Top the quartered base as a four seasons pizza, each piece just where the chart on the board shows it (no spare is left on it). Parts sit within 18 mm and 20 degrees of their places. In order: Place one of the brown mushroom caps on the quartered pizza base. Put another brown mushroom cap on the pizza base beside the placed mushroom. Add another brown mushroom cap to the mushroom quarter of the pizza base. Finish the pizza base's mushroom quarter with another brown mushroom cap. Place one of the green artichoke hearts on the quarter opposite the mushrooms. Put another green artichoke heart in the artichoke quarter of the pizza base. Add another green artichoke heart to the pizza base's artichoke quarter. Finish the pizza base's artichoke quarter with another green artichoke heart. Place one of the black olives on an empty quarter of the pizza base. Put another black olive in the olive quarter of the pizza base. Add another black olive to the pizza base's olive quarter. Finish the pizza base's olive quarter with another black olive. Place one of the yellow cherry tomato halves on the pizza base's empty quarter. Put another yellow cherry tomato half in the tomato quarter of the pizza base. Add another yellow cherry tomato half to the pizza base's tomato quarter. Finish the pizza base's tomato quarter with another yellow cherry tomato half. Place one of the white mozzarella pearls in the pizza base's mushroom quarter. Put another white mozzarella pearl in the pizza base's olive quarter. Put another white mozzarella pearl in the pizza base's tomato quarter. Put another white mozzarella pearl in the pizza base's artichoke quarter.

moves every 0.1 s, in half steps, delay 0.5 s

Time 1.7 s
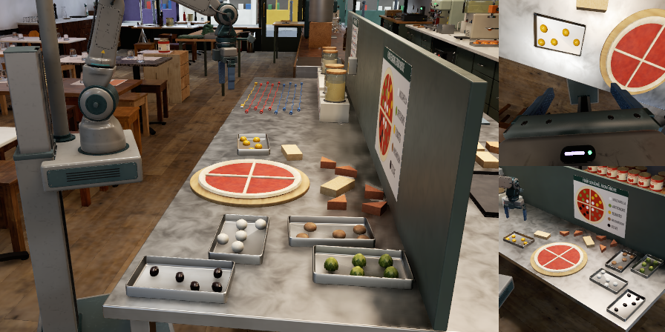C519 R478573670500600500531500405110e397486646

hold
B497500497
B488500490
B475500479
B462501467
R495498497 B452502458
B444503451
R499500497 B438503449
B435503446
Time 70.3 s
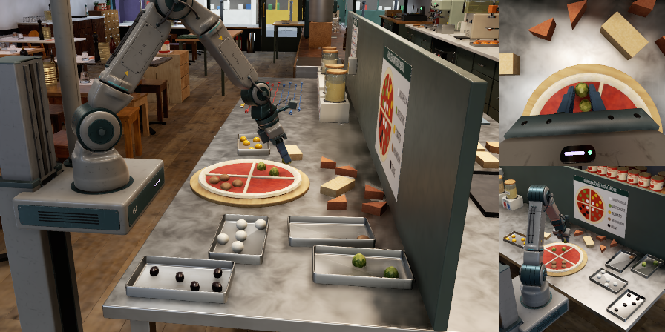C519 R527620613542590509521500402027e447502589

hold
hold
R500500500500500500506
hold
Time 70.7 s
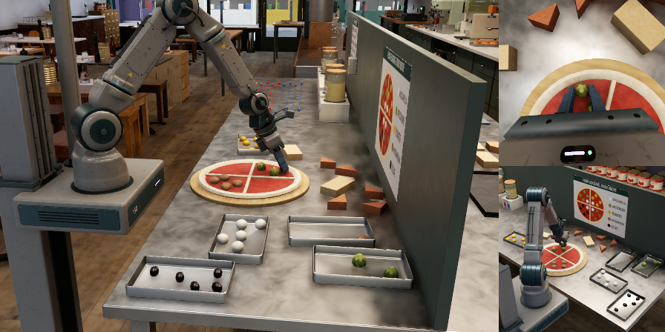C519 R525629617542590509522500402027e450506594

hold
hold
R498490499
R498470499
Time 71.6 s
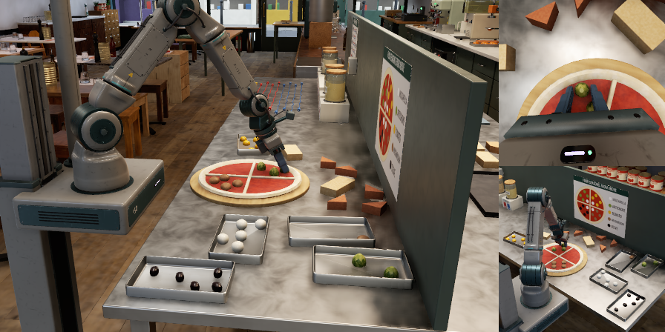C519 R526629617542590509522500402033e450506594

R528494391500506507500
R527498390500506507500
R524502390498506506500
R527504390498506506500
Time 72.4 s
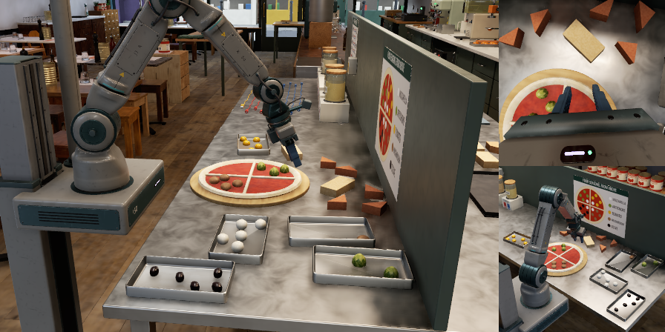C519 R533615587536593506516501401040e448499569

R527506390498506506500
R527506390498506506500
R527506390500506507500
R527506393501506506500
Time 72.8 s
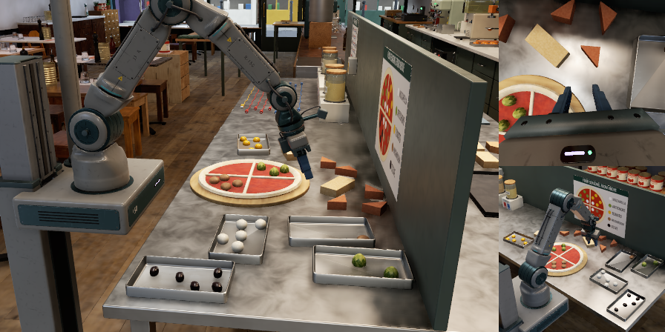C519 R538615563532595505511501401040e452502555

R528504391499508504500
R527502390498506506500
R526502392498506506500
R527504390498506506500
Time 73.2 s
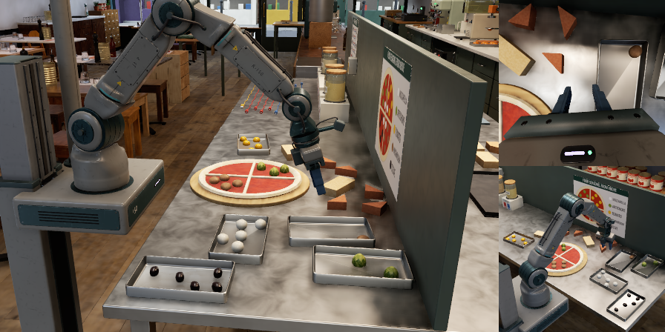C519 R544617540528596503507501400040e457507543

R527506390499506504500
R527514397499506504500
R523528402499506504500
R519538426498504503500
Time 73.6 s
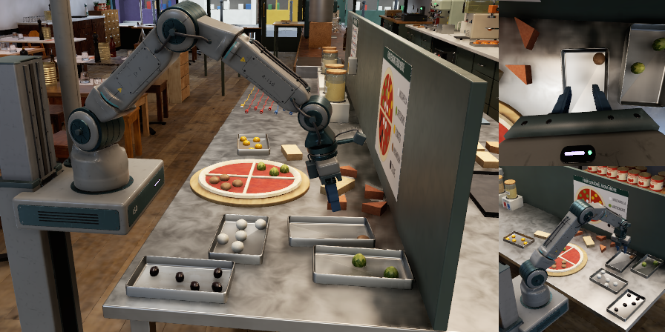C519 R550618517523597502503501400040e461515533

R510542461
R503532488
R501516498
R500502500500502500500
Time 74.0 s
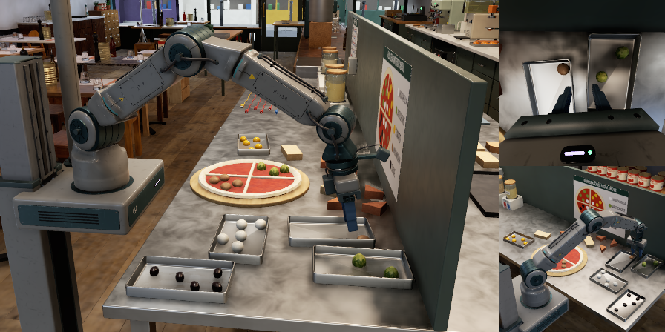C519 R554619497520598501499501400040e467528523

hold
R502498501500500500500
hold
hold
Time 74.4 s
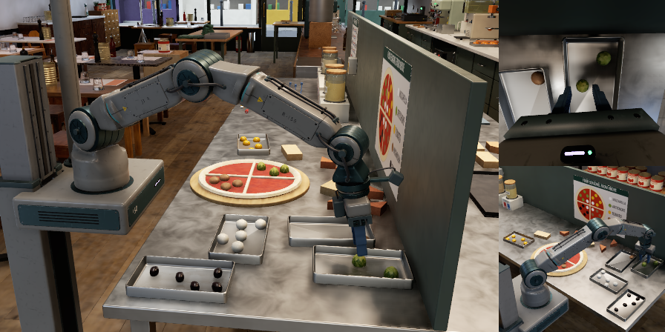C519 R557628484517598499496500400040e471539518

R499502502
R500506500
R500508500
R501510498
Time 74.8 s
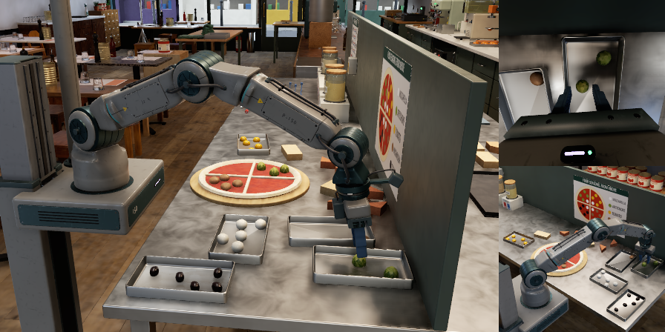C519 R557628484517598499496500400040e471539518

R500510500
R500510500
R500510500
R500510500
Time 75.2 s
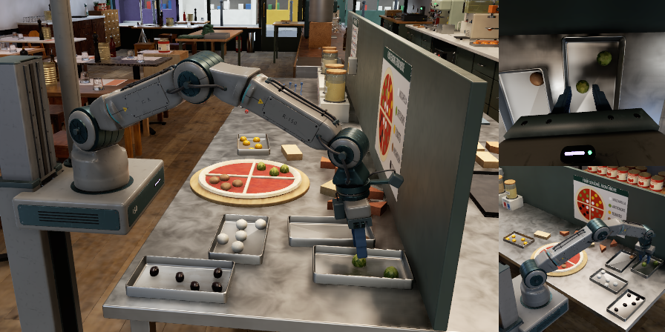C519 R557628484517598499496500400040e471540518

R500510500
R500510500
R500508500
R500508500
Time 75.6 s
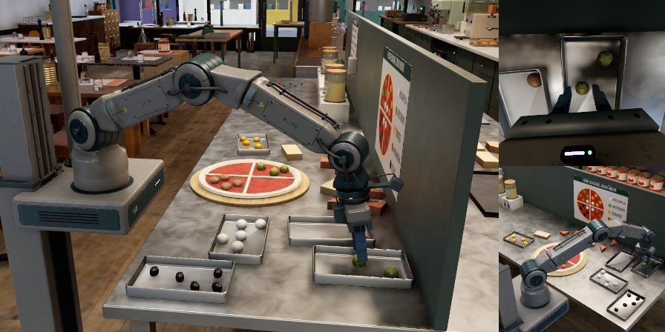C519 R558630484517598499496500400040e472541518

R500508500
hold
hold
R499500502500500500485
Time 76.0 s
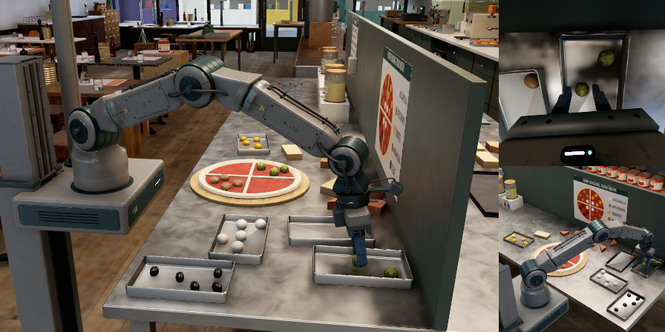C519 R558632484517598499496500400040e472542517

hold
R500500500
hold
hold
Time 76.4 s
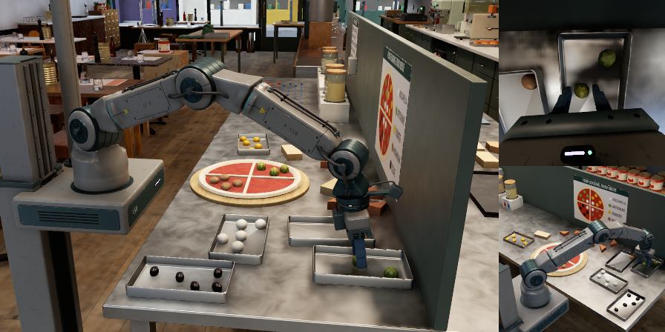C519 R558634484517598499496500400040e473543517

R500500500500500500496
hold
hold
R500480500
R498458503
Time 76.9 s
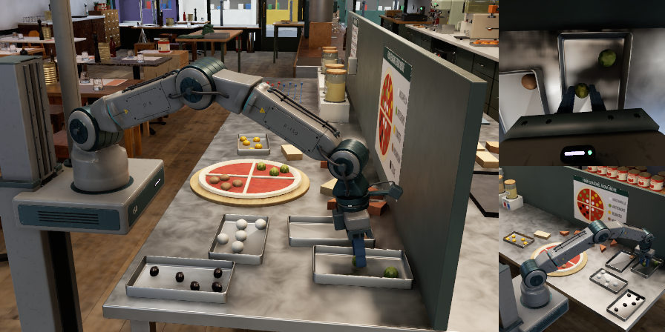C519 R558634484517598499496500400027e472543517

R491436523500496500500
R485430550500492500500
R478444579500490500500
R471468596500488500500
R468486604500486500500
R468494607502486501500
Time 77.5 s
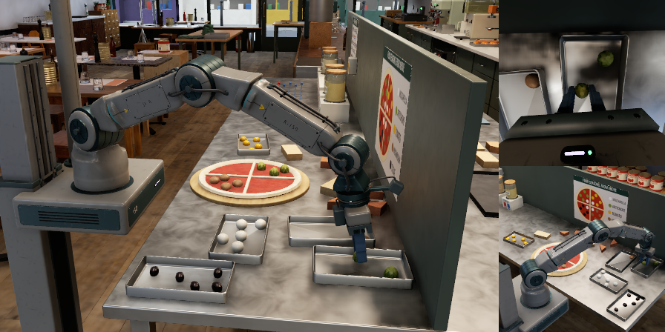C519 R558632484517598499496500400027e472540518

R468498607501486503500
R468500607499484502500
R468500607500484500500
R468500607500486500500
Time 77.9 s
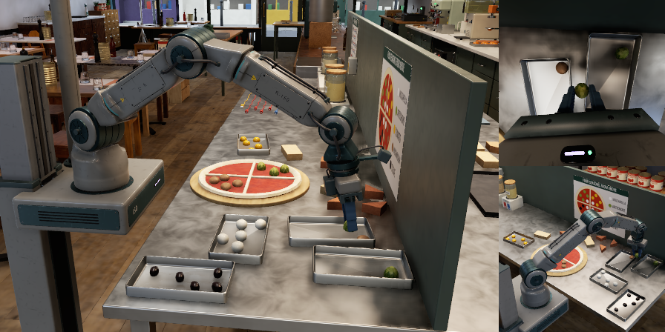C519 R553619498518598500503500400027e466525525

R469500605502486501500
R470500608502484501500
R468500607500484500500
R468500607500486500500
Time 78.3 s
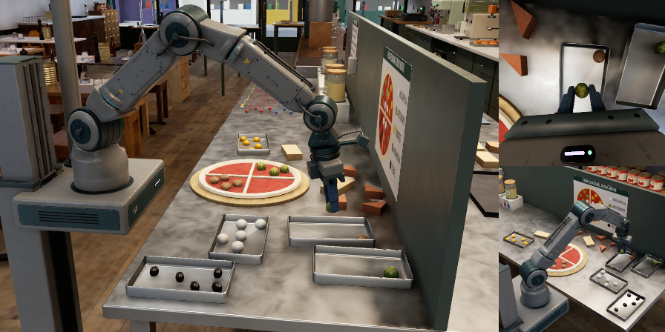C519 R547618521517598502514500401027e462515535

R468500607500486500500
R469500605500484500500
R469500605502484501500
R468500607502486501500
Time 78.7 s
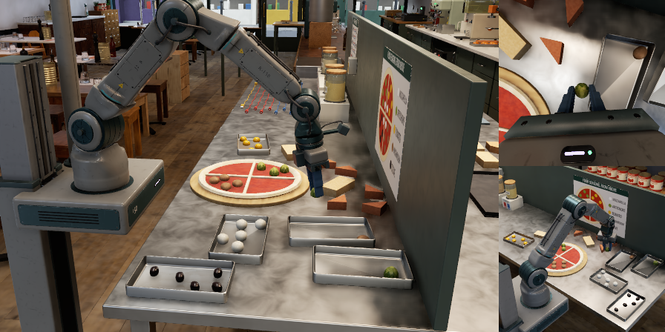C519 R540618544517598504525500403027e458508544

R468500607500486500500
R468498607500486500500
R468500607500484500500
R469500605500484500500
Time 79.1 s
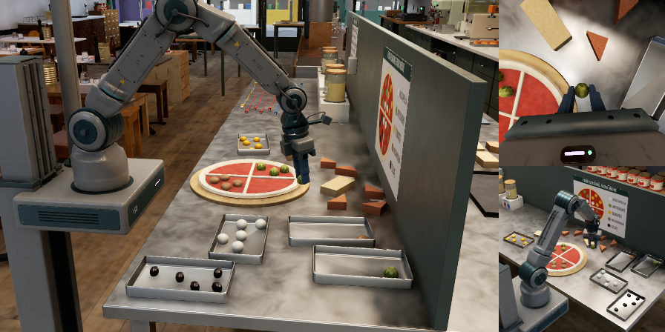C519 R534618566517598506535499406027e456504554

R469500605500486500500e500504539
R468502607502486501500
R469510605502486501500
R470518601500486500500
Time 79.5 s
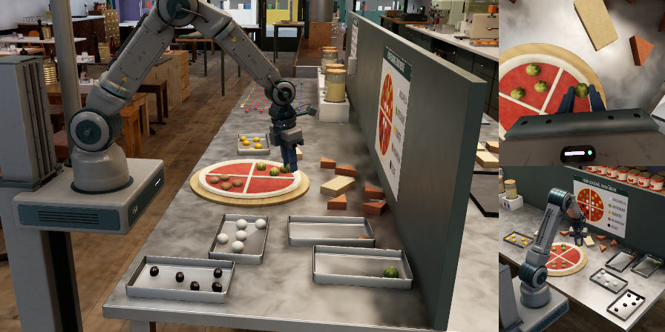C519 R527618589516598508545500411027e454502563

R477534576500490500500
R487544547500492500500
R495542518
R499530504
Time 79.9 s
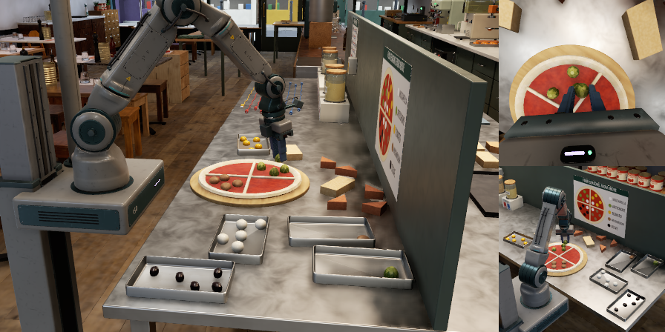C519 R521618612515598509554500416027e454503572

R500520500
R501512498
R501506498
hold
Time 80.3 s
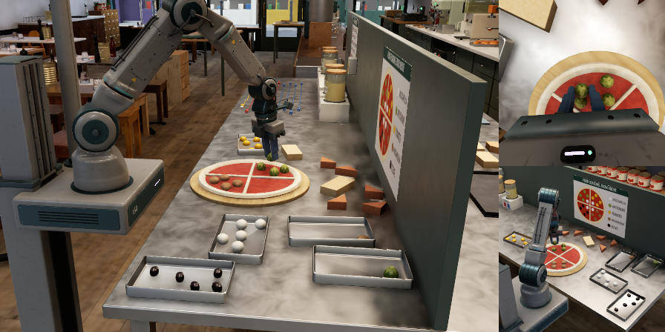C519 R516625628514599510561500421027e457507581

hold
R500500500500500500510
R500500500500500500507
hold
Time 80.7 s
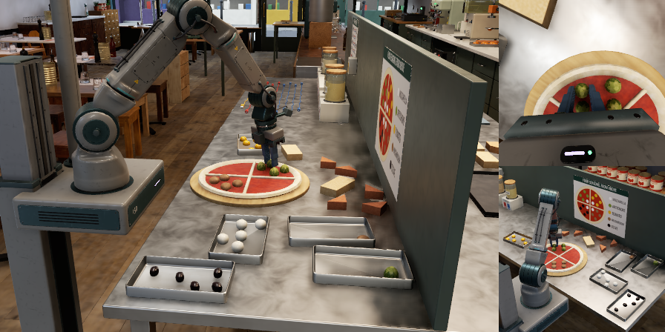C519 R516630629514599510561500421027e459509583

hold
R498490499
R498472499
R495450487500506500500
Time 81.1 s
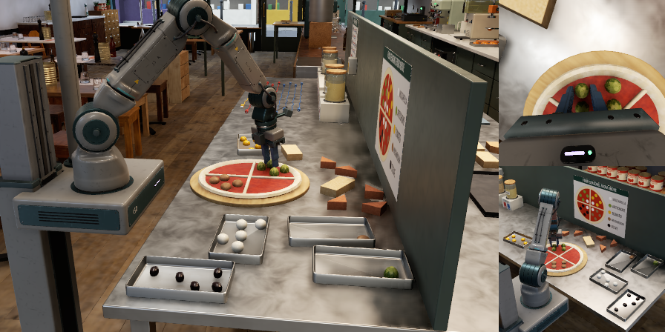C519 R516630629514599510561500421037e459509583

R485434465502514501500
R472438438502522501500
R462458414501530503500
R458480401501536506495
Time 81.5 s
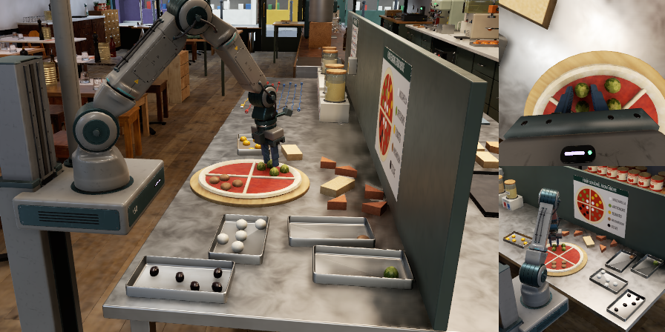C519 R516630629514599510561500421034e459509583

R458492399501538506500
R458498399502538504500
R456500397502538504500
R456502397499538504500
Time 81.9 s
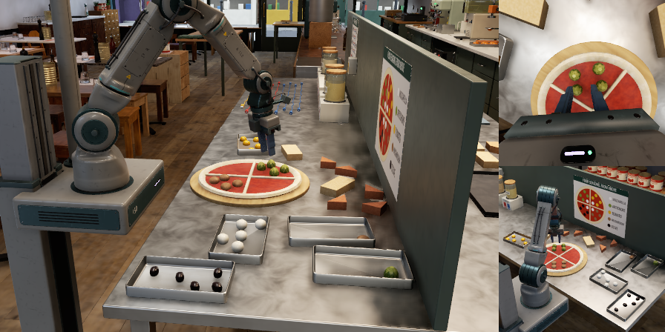C519 R512617620515598510551501414034e450501577

R456504397499538504500
R456504397501538506500
R456504397502538504500
R458504399502536504500
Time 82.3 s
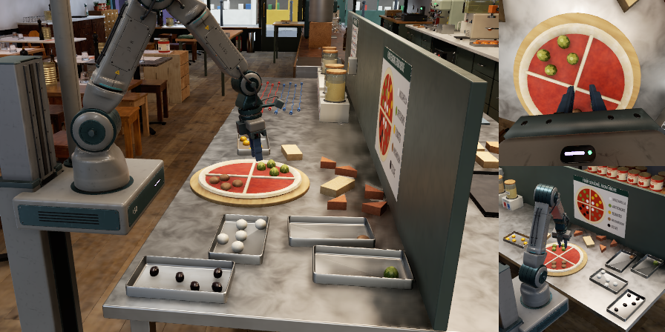C519 R503615598514599507526503403029e439494570

R458504399499536504500
R458506399499538504500
R455506399501538506500
R456504397502538504500
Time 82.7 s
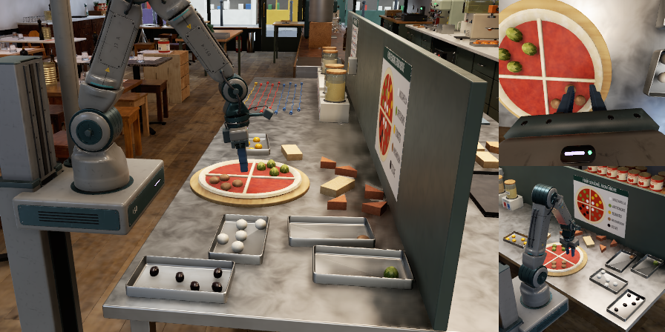C519 R494615579513599504501504400029e430490564

R456504397501538503500
R455506399499538504500
R457506400499538504500
R458504399501536506500
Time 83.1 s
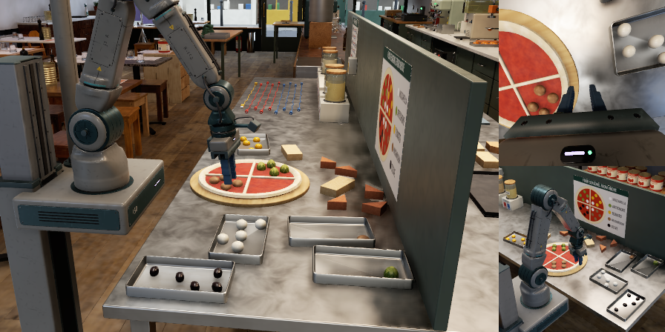C519 R485616558511599502474505404029e424488559

R456502397502536504500
R456502397501538503500
R455502399499538504500
R457502400499538504500
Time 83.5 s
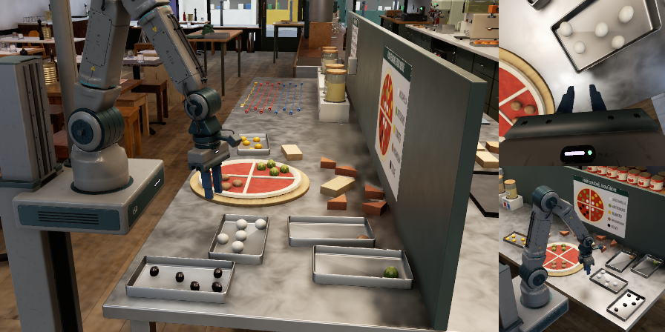C519 R476617536509600501448505415029e421487554

R458502399501538506500
R456504397502538504500
R457506400501536503500
R459518404499536504500
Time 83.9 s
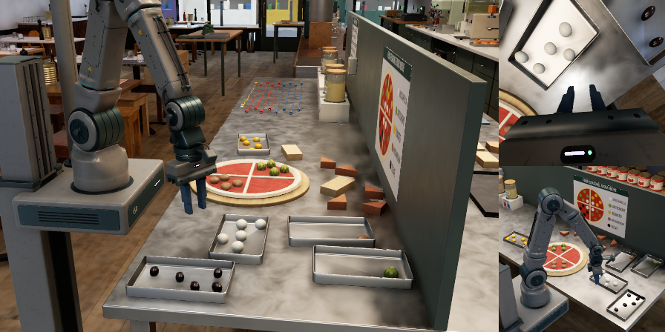C519 R465618512506600500425504435029e421488548

R462532411499534504500
R472542435501524503500
R485542465500512500500
R497530491
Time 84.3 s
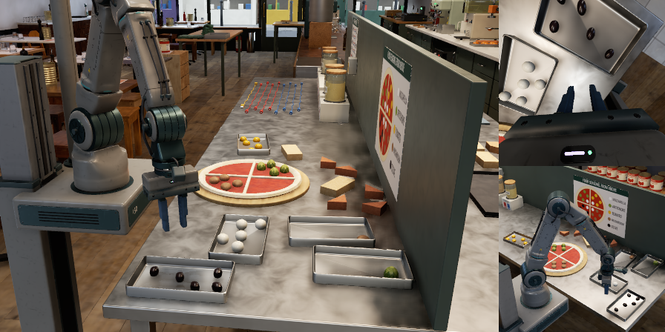C519 R456619490502600500409502458029e424491539

R500514500
hold
hold
hold
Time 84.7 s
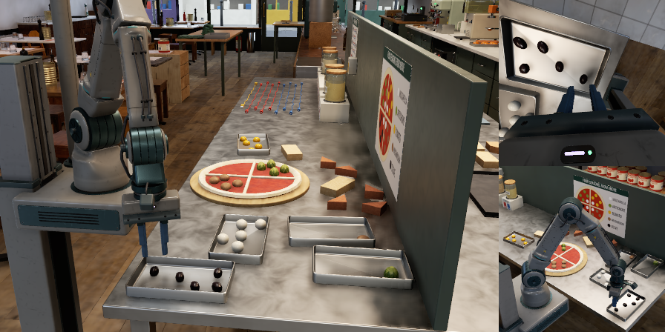C519 R448626474500600501403500478029e429497527

R501502498500504500500
R499506497500510500500
R499508497500514500500
R500508500500516500500
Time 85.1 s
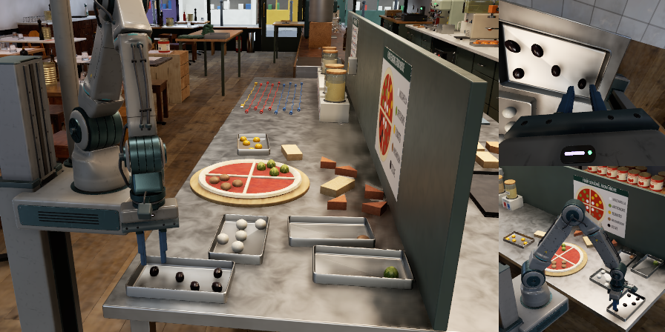C519 R448629474500600500402500478029e431499524

R500508500500516500500
R498508499500516500500
R499508497500514500500
R499508497
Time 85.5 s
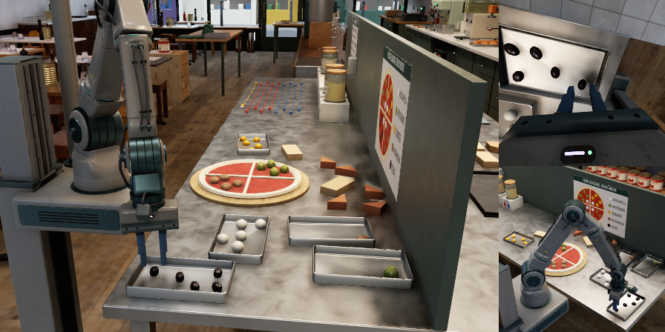C519 R448629473500600500402500483029e431499524

R500510500
R500510500
R500510500
R500510500
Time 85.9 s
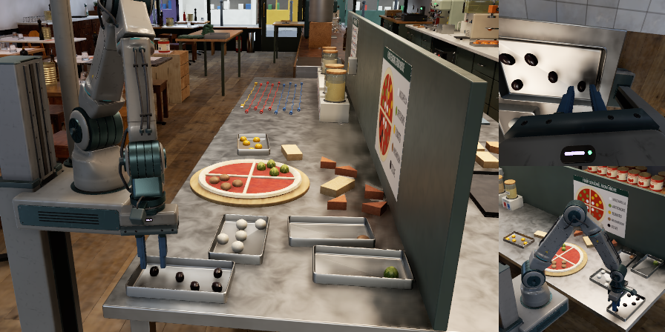C519 R448631473500600500400500494029e433500523

hold
R500502500
R500500500
R500500500500500500486
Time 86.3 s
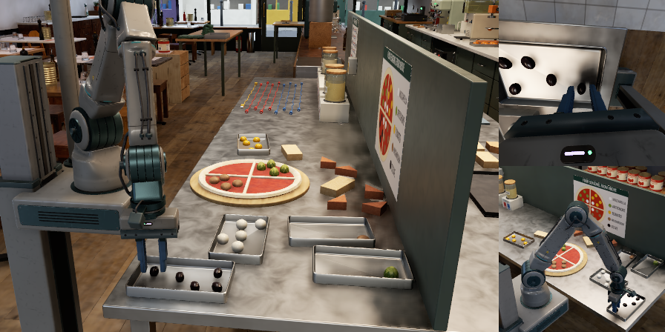C519 R448633473500600500400500496029e434501522

hold
hold
hold
R500500500500500500497
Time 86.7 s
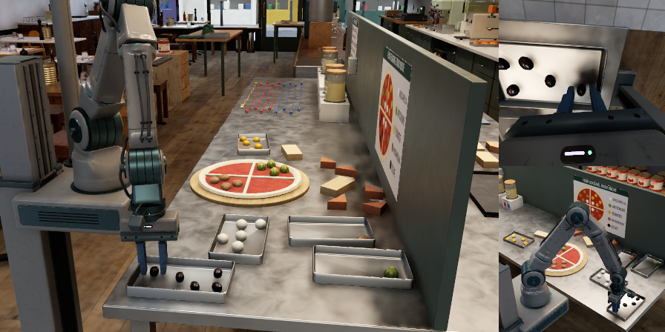C519 R448634473500600500400500496029e434502521

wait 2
R500480500
R501456506
R505436528
R512430557
R520446584500498500500
R522470602
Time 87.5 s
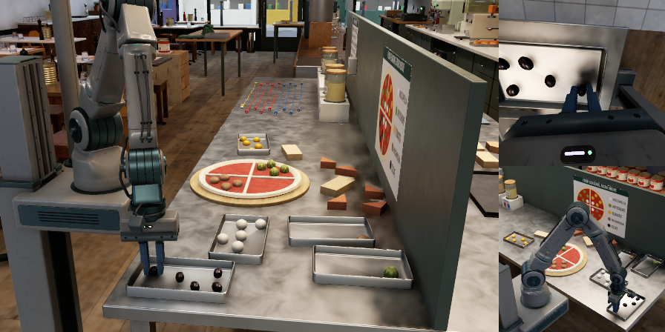C519 R448634473500600500400500496017e434502521

R524488611502498501500
R525496612502498501500
R525500612
R525500612500498500500
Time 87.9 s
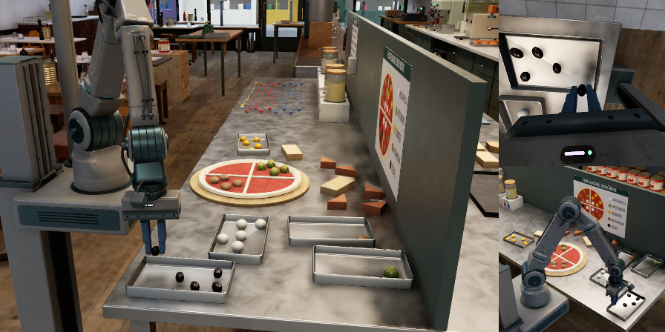C519 R449623479500600500400500496017e429495531

R528500611
R534500610503498499500
R540500607503498499500
R544500605502498501500
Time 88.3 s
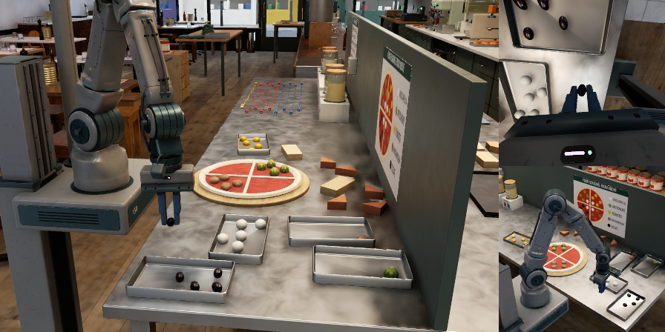C519 R455618501500600500400500494017e424489546

R540500607500496500500
R532500609
R521498611
R514498614503498499500
